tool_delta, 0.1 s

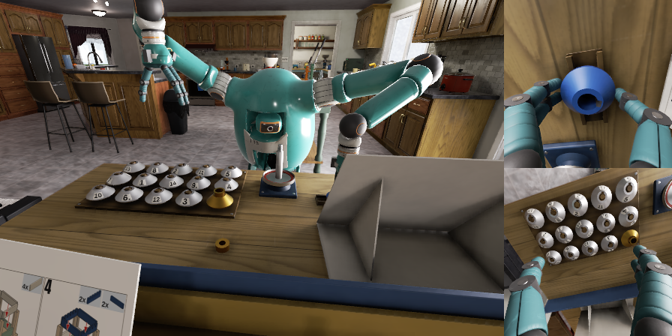R -271 115 749, 0 100 0, 95 0 -31, 126, tips 0 -75 146, 12 74 147, -12 74 147. L 286 410 669, 0 100 1, -30 1 -95, 76, tips 0 47 146, 12 -45 147, -12 -46 147. Base. Camera 423, 0 42 91, 100 0 0

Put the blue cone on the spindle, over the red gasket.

R500500500 L500500500500500500501t500503500i500499500m500504500
